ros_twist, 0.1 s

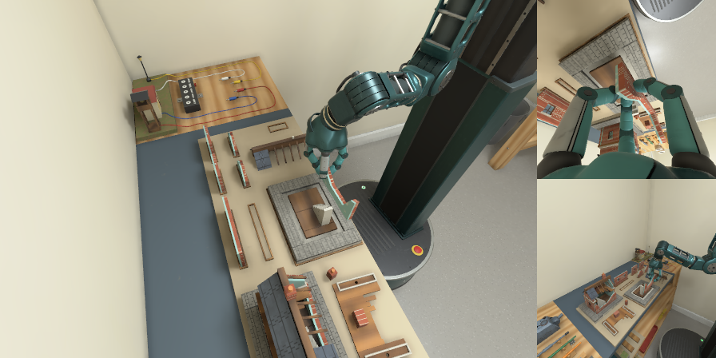R 403 43 124, 6 16 -99, -42 90 12, 5, tips 0 -7 149, 17 10 152, -5 3 151. Base. Camera 707 403 705, -24 -55 -80, -90 44 -4

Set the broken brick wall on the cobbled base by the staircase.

twist: {linear: {x: 0.006, y: -0.006, z: -0.118}, angular: {x: -0.05, y: 0.10, z: -0.14}}
gripper: {position: 0.017}
thumb: {thumb_x: 0.000, thumb_y: 0.000, thumb_z: 0.000}
index: {index_x: 0.000, index_y: 0.000, index_z: 0.000}
middle: {middle_x: 0.000, middle_y: 0.000, middle_z: 0.000}
cmd_vel: {linear: {x: 0.000, y: 0.000}, angular: {z: 0.00}}
